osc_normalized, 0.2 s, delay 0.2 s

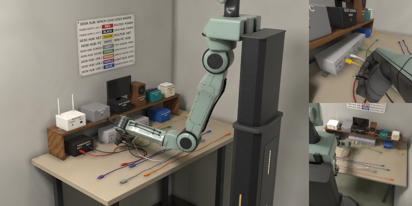R 661 -16 818, 53 -5 -85, -2 -100 4, 0, tips 17 41 129, 25 65 132, 8 55 75, -14 52 67. Base. Camera -765 1601 1760, 56 -76 -32, -80 -59 0

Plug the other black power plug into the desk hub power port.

[-0.095, 0.100, -0.013, -0.004, -0.010, 0.224, 1.00, 0.000, 0.000, 0.000, 0.000, 0.000, 0.000, 0.000, 0.000, 0.000, 0.000, 0.000, 0.000, 0.000, 0.000, 0.000]
